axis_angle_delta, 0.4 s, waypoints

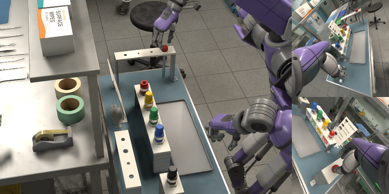R 407 -274 213, 1 0 -100, 86 51 1, 37, tips 15 21 125, 24 73 126, 7 73 126, -10 40 66. L 369 331 273, 0 0 -100, -58 82 0, 40, tips 15 -19 125, 23 -74 125, 6 -75 126, -10 -40 66. Base. Camera 773 1155 1268, -15 -72 -68, -98 19 1

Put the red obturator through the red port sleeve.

right position: -0.5 -1.5 -3.0; rotation: -0.46 0.89 0.00 0.7; gripper: 3.8; thumb: 0.0 0.0 0.0; index: 0.0 -0.1 0.0; middle: 0.0 -0.1 0.0; ring: 0.0 0.0 -0.1
left position: 0.0 0.0 0.0; rotation: 0.91 0.42 0.04 0.1; gripper: 4.0; thumb: 0.0 -0.1 0.0; index: 0.0 -0.1 0.1; middle: 0.0 0.0 0.0; ring: 0.0 0.0 0.0
